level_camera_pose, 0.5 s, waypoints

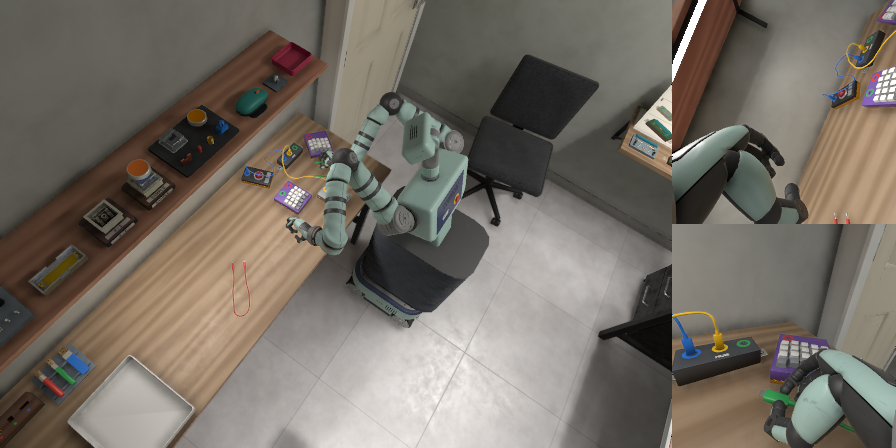R 99 1500 1078, -63 78 -4, -6 0 100, 3, tips 15 27 90, 15 49 91, 5 37 57. L -4 1291 625, -45 89 1, 62 33 -71, 14, tips 14 -21 90, 14 -58 91, 5 -36 62. Base. Camera 1533, 10 88 46, 99 -12 0
R525875520437578496494500600003t500500500i500500500m500500500 L499823406455589501562533429014t500500500i500500500m500500500 B500500500

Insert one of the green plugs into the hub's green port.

R524869521438578495493500600000t500506498i501494497m500501498
